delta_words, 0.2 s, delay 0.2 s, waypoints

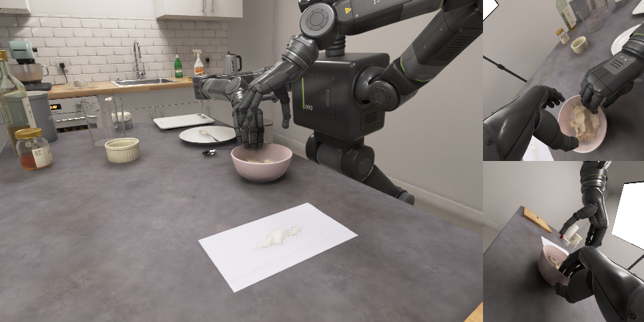R 34 236 701, 7 85 -52, 12 -53 -84, 20, tips 15 29 124, 21 64 125, 4 63 125, -12 63 122, -28 66 109. L 51 160 630, 0 100 0, 99 0 13, 79, tips 15 0 124, 21 -94 126, 4 -94 125, -12 -94 122, -27 -95 107. Camera 1188, -1 37 93, 100 2 0

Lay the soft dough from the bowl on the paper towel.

R right 0 tipaway 0 close 12t500505500i500492500m500492500r500498500l500492500 L left 6 down 30 away 11 tipaway 0 open 1t500500500i500500499m500500500r500500500l500501501
